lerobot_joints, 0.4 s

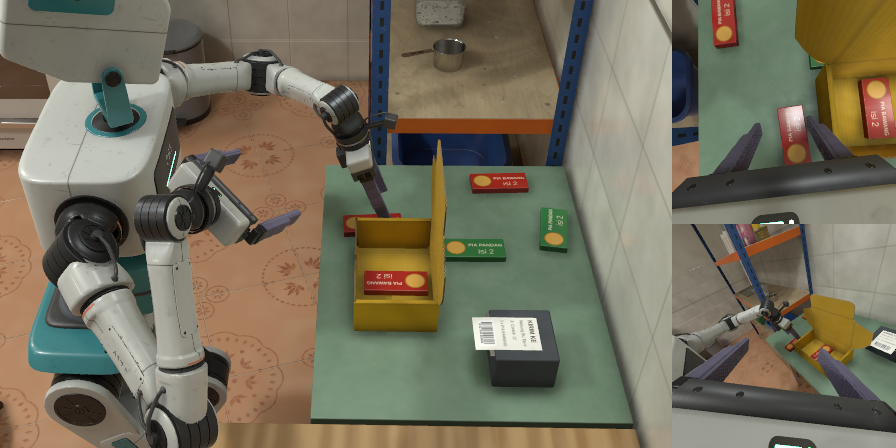R joints 53 48 9 140 -72 90 45, 321 -128 1210, 42 80 -43, 70 -59 -41, 128. L joints 64 44 -61 108 -122 94 57, 527 214 898, 34 1 -94, 5 -100 0, 84. Torso joints 342. Base. Camera 466 -1223 2083, -2 76 -66, 100 1 -1
{"right_j1.pos": 52.5, "right_j2.pos": 48.2, "right_j3.pos": 9.3, "right_j4.pos": 140.3, "right_j5.pos": -71.7, "right_j6.pos": 90.3, "right_j7.pos": 45.2, "right_grip.pos": 100, "left_j1.pos": 63.6, "left_j2.pos": 44.1, "left_j3.pos": -60.9, "left_j4.pos": 107.9, "left_j5.pos": -122.2, "left_j6.pos": 94.2, "left_j7.pos": 57.2, "left_grip.pos": 65, "t1.pos": 341.5, "forward.pos": 0.0, "left.pos": 0.0, "turn_left.pos": 0.0}

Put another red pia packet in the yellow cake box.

{"right_j1.pos": 52.6, "right_j2.pos": 48.2, "right_j3.pos": 9.2, "right_j4.pos": 140.3, "right_j5.pos": -71.7, "right_j6.pos": 90.3, "right_j7.pos": 45.3, "right_grip.pos": 100, "left_j1.pos": 60.5, "left_j2.pos": 42.4, "left_j3.pos": -63.3, "left_j4.pos": 105.2, "left_j5.pos": -126.2, "left_j6.pos": 90.2, "left_j7.pos": 57.0, "left_grip.pos": 65, "t1.pos": 341.6, "forward.pos": 0.3, "left.pos": 0.1, "turn_left.pos": 0.0}
